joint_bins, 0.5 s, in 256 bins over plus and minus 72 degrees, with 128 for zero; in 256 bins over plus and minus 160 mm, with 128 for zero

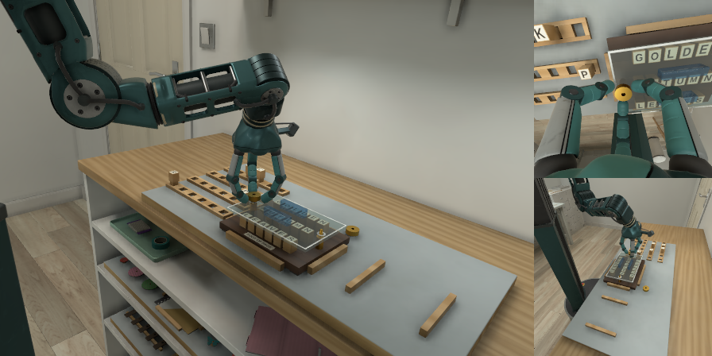R joints 67 14 89 40 -96 103, 295 -331 85, 0 -1 -100, -96 -29 1, 30, tips 0 -23 152, 20 12 153, -20 12 153. Torso joints 829. Base. Camera -396 -437 402, 92 11 -37, 14 -99 6

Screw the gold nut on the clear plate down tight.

128 133 121 129 115 109 14 128 132 127 122 124 125 133 125 125 128 128 128 128
